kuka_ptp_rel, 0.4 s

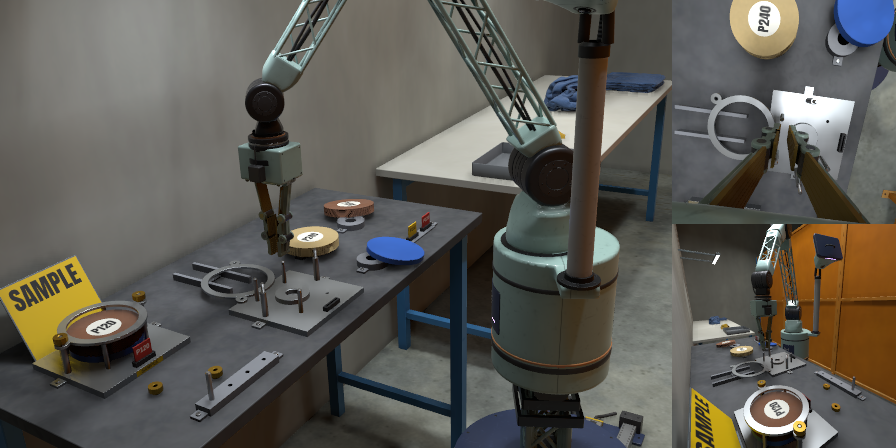R joints -14 25 119 0 36 -52, 644 149 972, 0 1 -100, -91 42 0, 15. Torso joints 66. Base. Camera 256 1657 1619, 15 -92 -36, -99 -14 -6

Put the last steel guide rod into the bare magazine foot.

PTP_REL {A1 -7.57, A2 1.61, A3 -4.73, A4 0.05, A5 3.04, A6 7.54}
GRIP(32.0)
